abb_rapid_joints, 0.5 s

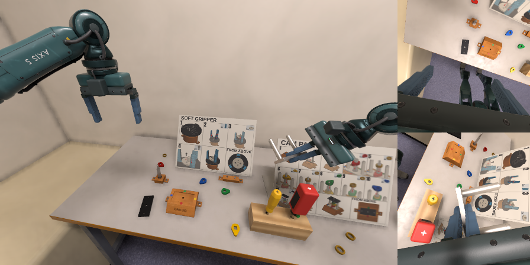R joints 108 75 -103 107 -61 60 -93, 473 -268 304, 30 57 -77, 79 31 53, 8. L joints 108 43 -78 83 -79 115 -136, 485 255 418, 0 0 -100, 0 -100 0, 110. Torso joints 493. Base. Head 3 31. Camera 119 4 595, 86 4 -51, 5 -100 0
T_ROB_R: MoveAbsJ [107.9,75.2,-102.6,106.5,-61.5,59.8,-93.1], vmax, fine, tool0;
T_ROB_R: g_MoveTo 7.8;
T_ROB_L: MoveAbsJ [107.8,43.2,-78.0,83.1,-79.0,115.3,-136.3], vmax, fine, tool0;
T_ROB_L: g_MoveTo 110.0;
Set_torso [492.9];
Set_base [0.0,0.0,0.0];
Set_head [2.6,30.8];

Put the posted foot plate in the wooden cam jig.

T_ROB_R: g_MoveTo 2.0;
T_ROB_L: MoveAbsJ [107.7,43.3,-78.0,83.1,-79.0,115.2,-136.3], vmax, fine, tool0;
Set_base [25.9,48.9,-4.1];
